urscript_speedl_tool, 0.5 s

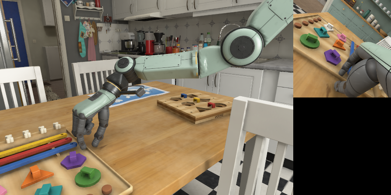R -179 298 538, -14 98 -11, -76 -18 -63, 6, tips 19 39 148, 21 76 151, 8 52 90, -13 48 79. Camera 321, -1 28 96, 100 2 0

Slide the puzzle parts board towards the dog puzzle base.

speedl(in_tool([-0.007, -0.139, -0.024, 0.00, 0.00, 0.00]), a=5)
rq_move(243)
set_thumb([0.000, 0.000, 0.000])
set_index([-0.001, -0.004, 0.000])
set_middle([0.000, 0.000, 0.000])
set_ring([0.000, 0.000, 0.000])
